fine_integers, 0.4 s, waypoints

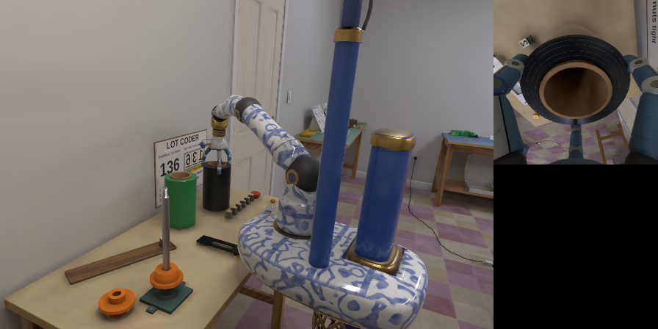R 613 -305 209, 3 -1 -100, 70 -72 3, 124, tips 0 -71 147, 60 35 147, -59 35 147. Base. Camera -273 869 651, 50 -82 -28, -84 -54 6
61348,-30458,20882,28917,11725,364,12356,0,-7134,14723,6027,3503,14695,-5889,3456,14698,0,0,0

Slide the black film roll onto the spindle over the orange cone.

59389,-26799,37271,28628,12190,548,10857,0,-3402,14707,1244,646,13975,-1162,660,13978,-3,4,0
